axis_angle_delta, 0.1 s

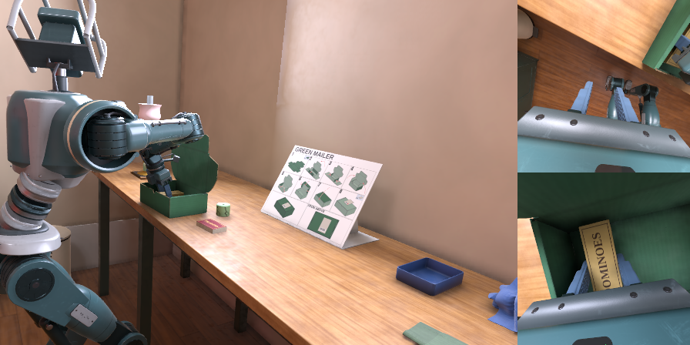R 470 108 808, 37 -5 -93, -12 -99 0, 46. L 353 291 928, 0 0 -100, -1 -100 0, 40. Base. Camera -425 -1141 1226, 74 64 -19, 66 -74 8

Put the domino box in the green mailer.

right position: 0.0 0.0 -1.0; rotation: 0.78 -0.63 -0.01 0.1; gripper: 4.1
left position: 0.0 0.0 0.0
base: 0.0 0.0 0.0
